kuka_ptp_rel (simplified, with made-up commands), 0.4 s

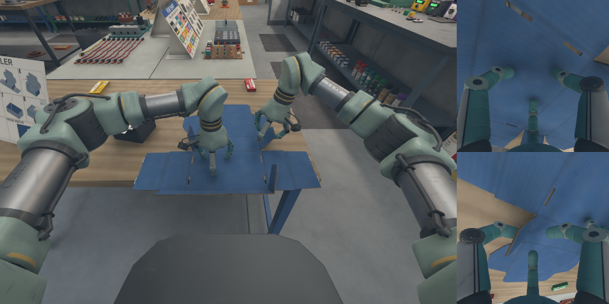R joints 80 25 -70 70 -131 112 98, 605 -124 48, 0 24 -97, 3 97 24, 47, tips 0 -32 133, 27 16 133, -27 16 133. L joints 87 18 -89 90 -127 108 97, 515 45 17, -1 -1 -100, 49 87 -1, 71, tips 0 43 146, 39 -21 146, -39 -22 146. Torso joints 253. Base. Head 0 46. Camera 104 -1 490, 69 0 -72, 0 -100 0

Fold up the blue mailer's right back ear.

R: PTP_REL {A1 0.15, A2 -6.98, A3 1.13, A4 -5.51, A5 -3.39, A6 0.90, A7 15.32}
R: GRIP(46.8)
L: GRIP(77.4)
L: SET_thumb({thumb_x 0.0, thumb_y 1.2, thumb_z 0.3})
L: SET_index({index_x -0.9, index_y -0.7, index_z -1.1})
